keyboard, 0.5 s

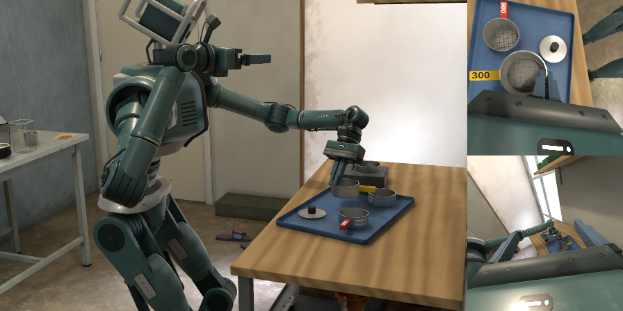R 32 146 1458, 74 7 67, 67 4 -74, 110. L 281 540 1672, -37 82 -44, -75 1 66, 3. Base. Camera 626, -1 26 97, 100 3 0

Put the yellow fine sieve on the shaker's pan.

L> d15 r39 w12 q19 x3
